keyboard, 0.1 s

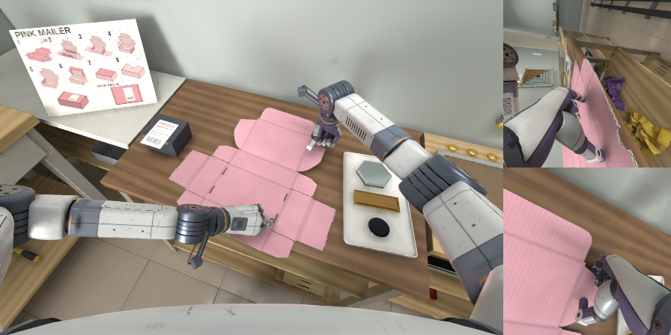R 208 624 524, -32 87 -37, 57 49 66, 30, tips 16 16 107, 16 79 108, 6 44 75, -10 40 66, -22 39 60. L 3 645 288, 19 74 64, -96 0 28, 71, tips 14 13 122, 15 -103 124, 6 -44 74, -10 -40 66, -21 -39 60. Base. Head 0 55. Camera 657, 0 81 58, 100 0 0

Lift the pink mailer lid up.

R> a1 r6 s1 k1 j1 x1 L> x15
